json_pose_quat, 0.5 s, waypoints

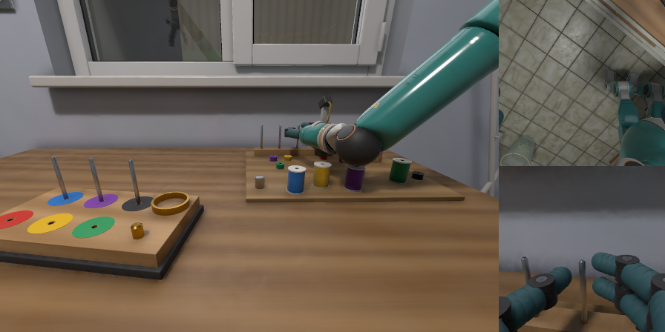R 589 -495 81, 92 -37 -8, -37 -93 1, 16, tips 0 -17 145, 12 16 147, -12 16 147. L 369 379 480, 0 0 -100, 0 -100 0, 126, tips 0 75 145, 12 -74 147, -12 -74 147. Base. Head -34 20. Camera 173 -52 193, 78 -53 -34, -56 -83 0
{"right": {"position": [0.589, -0.495, 0.081], "rotation": [0.133, 0.720, -0.136, 0.667], "gripper": 0.016, "thumb": [0.000, -0.017, 0.145], "index": [0.012, 0.016, 0.147], "middle": [-0.012, 0.016, 0.147]}, "left": {"position": [0.369, 0.379, 0.480], "rotation": [0.000, -1.000, 0.000, 0.001], "gripper": 0.126, "thumb": [0.000, 0.075, 0.145], "index": [0.012, -0.074, 0.147], "middle": [-0.012, -0.074, 0.147]}, "base": [0.000, 0.000, 0.000], "head": [-0.593, 0.347]}

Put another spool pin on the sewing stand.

{"right": {"rotation": [0.134, 0.721, -0.136, 0.666], "gripper": 0.005, "thumb": [0.000, -0.012, 0.146], "index": [0.012, 0.011, 0.147], "middle": [-0.012, 0.011, 0.147]}, "head": [-0.591, 0.347]}
